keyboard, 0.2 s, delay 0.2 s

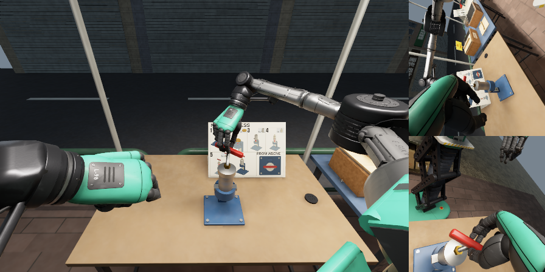R 83 348 496, 0 100 0, -66 0 -75, 14, tips 15 31 124, 24 60 125, 7 61 126, -10 40 66, -21 40 59. L -119 266 214, -12 86 49, -97 1 -25, 11, tips 15 -28 124, 15 -65 125, 6 -43 74, -10 -40 66, -21 -39 60. Base. Head -30 31. Camera 700, 0 52 85, 100 0 0

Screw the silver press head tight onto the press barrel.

R> f1 e23 x14 thumb 3 21 -8 index -2 -4 -4 middle -1 -11 -5 ring 0 0 -3 little 0 0 -2
